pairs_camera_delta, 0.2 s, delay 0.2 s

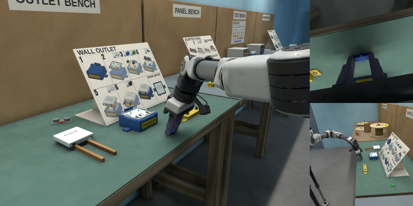R 56 87 772, -25 84 48, -59 26 -76, 30. Base. Camera 1139, -1 -95 -31

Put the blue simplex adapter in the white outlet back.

position x=-2 y=-71 z=-23 rotation rx=+0.1 ry=+0.0 rz=+0.1 grip=-30
